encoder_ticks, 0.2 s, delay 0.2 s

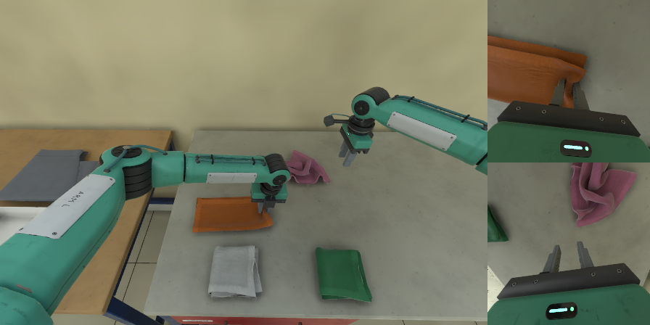R joints 79 50 -84 86 83 -87 -54, 652 -342 966, 0 -1 -100, 100 1 0, 34. L joints 72 3 -101 77 74 -80 79, 550 -74 817, -1 8 -100, 3 -100 -8, 18. Torso joints 690. Base. Head 0 46. Camera 137 -3 1482, 69 0 -72, 0 -100 0
2949,2614,1088,3030,2991,1057,1429,34,2872,2086,904,2927,2890,1138,2949,18,690,0,0,2048,2047,2569

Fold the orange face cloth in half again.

2949,2613,1088,3029,2991,1056,1429,34,2871,2096,902,2935,2888,1139,2948,8,690,0,0,2048,2047,2569
